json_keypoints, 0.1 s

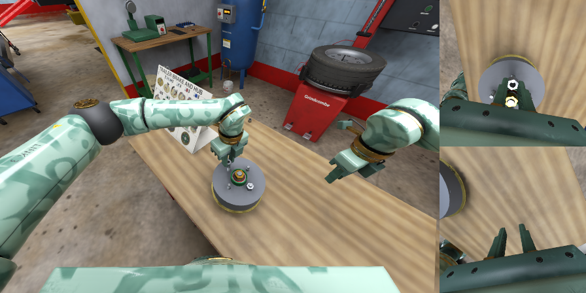R 343 -346 189, 0 0 -100, 36 -93 0, 27. L 424 -30 156, 0 1 -100, 58 -81 -1, 20. Base. Head 0 50. Camera 131 0 584, 64 0 -77, 0 -100 0
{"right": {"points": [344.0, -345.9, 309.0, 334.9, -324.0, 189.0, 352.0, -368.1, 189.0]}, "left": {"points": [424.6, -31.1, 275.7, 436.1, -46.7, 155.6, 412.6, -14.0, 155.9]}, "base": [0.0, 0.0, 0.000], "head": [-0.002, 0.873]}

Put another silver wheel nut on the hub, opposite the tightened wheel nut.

{"left": {"points": [419.8, -35.3, 271.3, 427.5, -42.8, 151.3, 415.7, -26.3, 151.2]}, "base": [0.0, 0.1, 0.000]}
